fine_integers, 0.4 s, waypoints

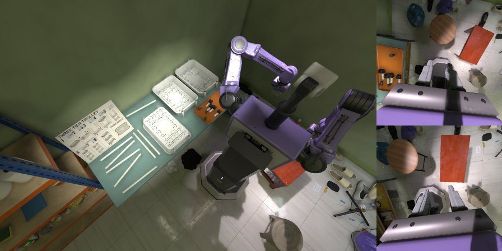R 408 -251 163, 18 0 -98, -1 -100 0, 44. L 440 100 305, 16 0 -99, -4 -100 -1, 33. Base. Camera -470 29 1259, 30 32 -90, 69 -73 -2
40847,-25133,16348,31283,-159,2767,4427,43992,9966,30486,-31234,585,-2516,3321,0,0,0

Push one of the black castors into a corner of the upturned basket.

41058,-24902,16360,31290,-22,2774,4427,44117,10201,30346,-31235,448,-2479,3321,-32,-3,1813
